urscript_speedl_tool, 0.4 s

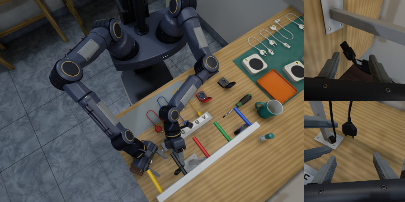R 17 823 6, 66 63 -41, -43 -14 -89, 70. L 100 839 28, 21 54 -81, 30 -83 -48, 55. Base. Camera 938, -2 94 35, 100 3 0

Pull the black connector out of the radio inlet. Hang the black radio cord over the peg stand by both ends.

speedl(in_tool([0.001, 0.001, -0.143, 0.00, 0.00, 0.00]), a=5) # right
rq_move(93) # right
speedl(in_tool([0.001, 0.000, -0.144, 0.00, 0.00, 0.00]), a=5) # left
rq_move(128) # left
set_base([0.000, 0.000, 0.000])
